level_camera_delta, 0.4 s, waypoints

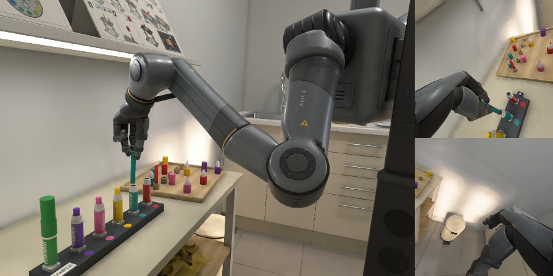R 446 76 1306, 0 100 0, -70 0 71, 96, tips 17 -13 122, 29 106 123, 6 107 125, -18 107 121. L -174 175 709, -2 100 -2, 62 0 -78, 3, tips 19 -35 125, 24 -54 122, 6 -54 120, -13 -40 67. Base. Camera 358, 1 18 98, 100 -4 0

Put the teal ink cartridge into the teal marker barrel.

R500500500499499500500 L499509502499500496497t501492498i500504498m500503499r500500499 B500500500
